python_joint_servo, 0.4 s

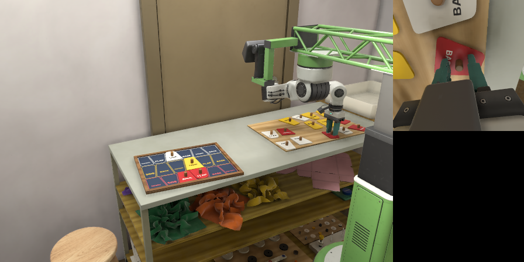R joints 2 72 94 123 -72 -96 -37, 467 -305 28, 0 0 -100, -100 -3 0, 33. Torso joints 366. Base. Camera -736 1030 762, 84 -38 -39, -42 -91 -3
arm.servo_j([0.044, 1.253, 1.648, 2.143, -1.262, -1.678, -0.642])
arm.gripper.move(0.033)
torso.move(0.366)
base.move(0.000, 0.000, 0.000)

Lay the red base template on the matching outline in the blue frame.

arm.gripper.move(0.001)
